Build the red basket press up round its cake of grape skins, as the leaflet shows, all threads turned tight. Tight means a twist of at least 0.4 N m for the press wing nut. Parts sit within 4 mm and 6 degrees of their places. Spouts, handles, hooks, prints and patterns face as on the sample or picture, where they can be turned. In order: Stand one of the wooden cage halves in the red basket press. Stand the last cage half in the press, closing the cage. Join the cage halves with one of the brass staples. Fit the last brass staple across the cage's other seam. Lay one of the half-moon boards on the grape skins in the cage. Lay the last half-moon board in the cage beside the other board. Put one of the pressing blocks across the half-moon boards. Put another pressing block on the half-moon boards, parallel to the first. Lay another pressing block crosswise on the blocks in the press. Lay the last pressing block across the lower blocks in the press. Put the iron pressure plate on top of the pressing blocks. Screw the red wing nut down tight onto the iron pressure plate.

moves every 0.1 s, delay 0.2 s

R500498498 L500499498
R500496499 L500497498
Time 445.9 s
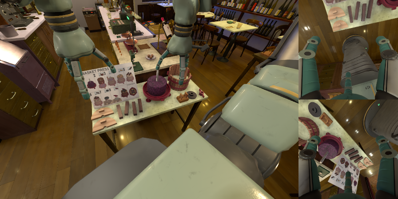C548 R529569358500600500422500437142t500418647i571541647m429541647e586492321 L449556328500600500578500563142t500582647i571459647m429459647e411505269 E461548

R500491499e498493502 L500491498e501494502
R500483499e498485502 L500483498e501486502
R500475498e498477502 L500475498e501477501
R500468498e498472501 L500468498e503472501
R500467498e498471501 L500467498e503471501
R500466498e498471501 L500467499e503471501
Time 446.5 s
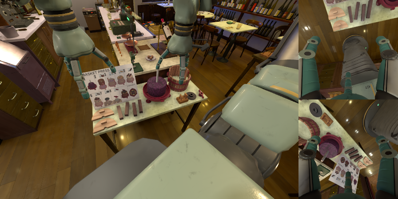C548 R529568358500600499422500437142t500418647i571541647m429541647e586491320 L449555328500600500578500563142t500582647i571459647m429459647e412503268 E461548

R500469498e498472502 L500470499e502472502
R500469499e498472502 L500470499e502472501
R500471499e498472502 L500471498e501473501
R500472499e498473503 L500472498e501474502
R500472498e498473503 L500472498e501474502
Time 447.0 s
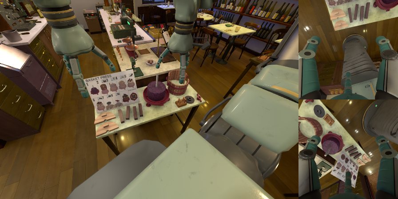C548 R529567358500600499422500437142t500418647i571541647m429541647e586491320 L449554328500600500578500563142t500582647i571459647m429459647e412504268 E461548

R500471498e498473502 L499471498e501474502
R500472498e498473502 L500472498e501474502
R500476498e499475504 L500476498e499476502
R500483498e499481505 L500483498e499483503
hold
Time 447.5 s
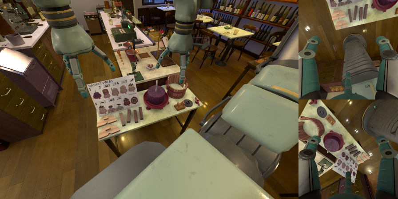C548 R529567358500600500422500437142t500418647i571541647m429541647e586490320 L449554328500600500578500563142t500582647i571459647m429459647e412503268 E461548

hold
hold
hold
hold
hold
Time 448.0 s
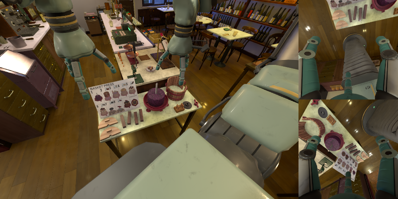C548 R529569358500600499422500437142t500418647i571541647m429541647e586492321 L449556328500600500578500563142t500582647i571459647m429459647e411505268 E461548

B503495497
B507486491
B513476484
B518466479
B523457474
B526450469
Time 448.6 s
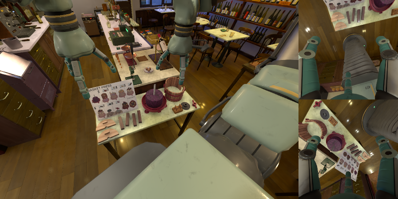C547 R529568359500600500422500437142t500418647i571541647m429541647e589492325 L449556329500600500578500563142t500582647i571459647m429459647e414505274 E461548

B528445465
B530442462
B531440461
B531439461
B530440463
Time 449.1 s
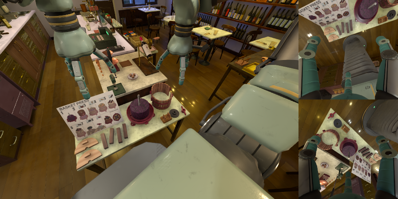C548 R529569358500600499422500437142t500418647i571541647m429541647e589492323 L450556328500600500578500563142t500582647i571459647m429459647e414505273 E461548

B528444465
B526450468
B523457472
R498496495 B519465478
B514474484
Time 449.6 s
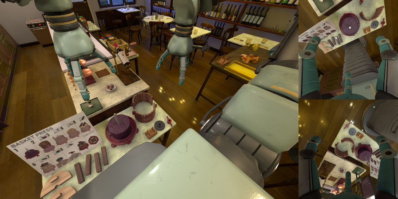C548 R528569357500600499422499437142t500418647i571541647m429541647e586492319 L449556327500600499578501563142t500582647i571459647m429459647e410504267 E461548

B508484490
hold
hold
hold
hold
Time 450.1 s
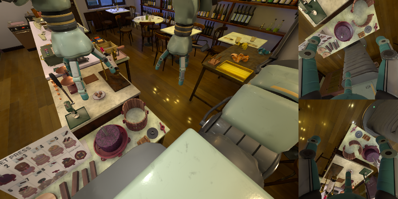C548 R528569357500600499422499437142t500418647i571541647m429541647e585492319 L449556327500600500578501563142t500582647i571459647m429459647e410504266 E461548

hold
hold
hold
hold
hold
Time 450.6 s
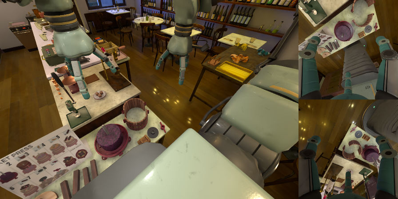C548 R529569359500600499422499437142t500418647i571541647m429541647e586492321 L449556328500600500578500563142t500582647i571459647m429459647e412505269 E461548

hold
hold
hold
hold
E510501
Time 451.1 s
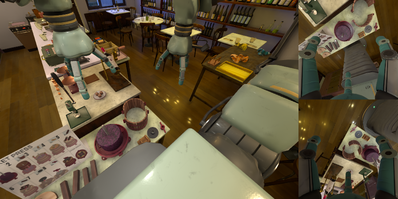C548 R529569358500600500422500437142t500418647i571541647m429541647e586492321 L449556328500600500578500563142t500582647i571459647m429459647e412505269 E461548

E534504
E568509
E600513
E622516
E626517
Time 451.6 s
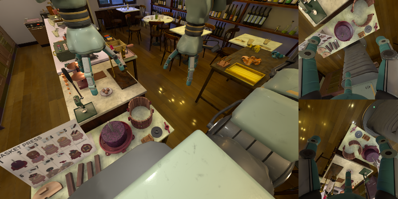C549 R548569352500600499413500451142t500418647i571541647m429541647e599492306 L465556335500600500587500549142t500582647i571459647m429459647e418504282 E470549

E612515
E582511
hold
hold
hold
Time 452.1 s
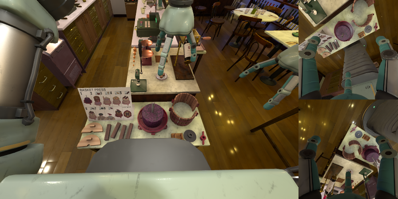C553 R605567308500600500400500506142t500418647i571541647m429541647e622490241 L525554338500600500600500494142t500582647i571459647m429459647e458503319 E503554

hold
hold
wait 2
R504503492500499500500t500507500i494496500m506496500 L491505499500498500500t500492500i493504500m507504500
R511509485500497500500t500512500i490494500m510494500 L482512499500496500500t500488500i489506500m511506500
R521518473500495500500t500511500i490494500m510494500 L469524500500493500500t500489500i490506500m510506500
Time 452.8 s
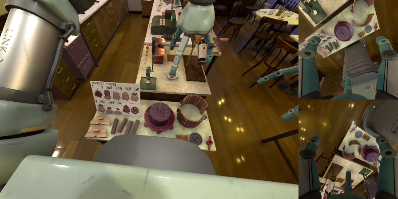C553 R608567303500600500400500510142t500420647i569540647m431540647e623491235 L530554337500600500600500490142t500580647i570460647m431460647e461503321 E505554

R529525464500493500500t500509499i491495499m509495499 L459533499500490500500t500491500i491505500m509505500
R536531456500491500500t500506500i491495500m509495500 L450541499500487500500t500494500i490506500m510506500
R539534453500490499500t500505500i490495500m510495500 L445545499500486500500t500495500i490506500m510506500
R540537451500489499500t500506500i490494500m510494500 L443547499500485500500t500495500i491505500m509505500
R540538451500489499500t500507500i490494500m510494500 L442547498500485500500t500493500i490506500m510506500
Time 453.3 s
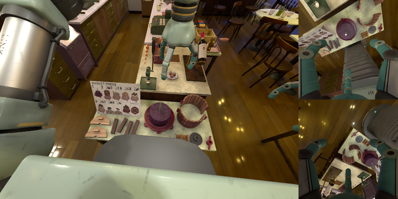C553 R619576291499600500400499502112t500434647i555532647m445532647e628499221 L516566337500600500600500502112t500566647i554469647m446469647e444511327 E505554

R540540451500488499500t500508500i490494500m510494500 L442547498500484500500t500492500i490506500m510506500
R539541452499487499500t500508500i490494500m510494500 L442547497500484500500t500492500i490506500m510506500
R537544452499486499500t500508500i490494500m510494500 L443547497500483500500t500492500i490506500m510506500
R535547453499484499500t500508500i490494500m510494500 L442547496500483500500t500492500i490506500m510506500
R531551456500482499500t500509500i489494500m511494500 L442546496500482500500t500491500i489506500m511506500
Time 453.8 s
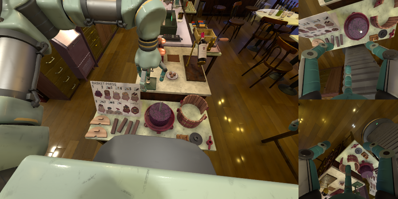C553 R635592272499600500401499485082t500445647i540523647m460523647e629506206 L494585337500600500597500524083t500555647i540477647m460477647e421524329 E505554

R526555460500479499500t500511500i489494500m511494500 L442546494500482500500t500490500i495503500m505503500
R513560469500475499500t500512500i495497500m505497500 L442545494500481500500t500488500i495503500m505503500
R499563481500472499500t500512500i495497500m505497500 L442545493500481500500t500488500
R480559500500471499500t500512500 L441545492500480500500t500497499i494503498m506503498
R464551516499473500500t500507498i488493496m512493496 L441545491500479500500t500487496i482510493m518510493
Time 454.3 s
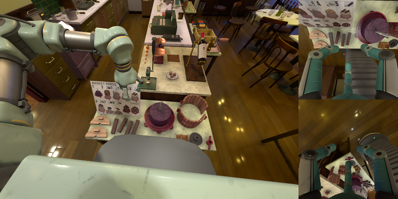C553 R646615257500600500409500458052t500460647i527516647m473516647e632513203 L471604336500600500588500547056t500540647i530483647m470483647e400538323 E505554

R452539530500476500500t500503500i499500500m501500500 L441544489500478500500t500497499i497502499m503502499
R446530538500479500500t500502500 L440543488500477500500t500489498i490506497m510506497
R443522542501482499500 L440542485500475500500t500502502i509495503m491495503
R443517545500484499500 L440541483500474500500
R443513546501486499500 L440540480500472501500
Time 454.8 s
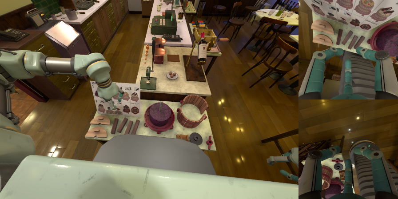C553 R631634265499600500430499429040t500470646i523514646m477514646e640528216 L448623332501600500570500571031t500528645i518489644m482489644e380550308 E505554

R443510547500487500500 L441538477500470501500
R443508547501488500500 L441535473500467501500
R443506548500489500500 L443534469500465500500
R443504548500490500500e490576557 L450538469500466500500
R443503548500490500500e483568564 L460544471500470500500
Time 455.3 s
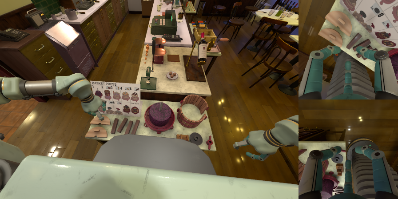C553 R608639284500600500445500417041t500471646i525515647m475515647e644556232 L424639324500600500535500594047t500532647i527485646m473485646e365557288 E505554

R443502549500490500500 L474550480501479500500
R443501549500490500500 L485553488
R443501549500491500500 L494546494
R444501548500492500500 L499534497500499500500
R448504545501492500500 L500519498
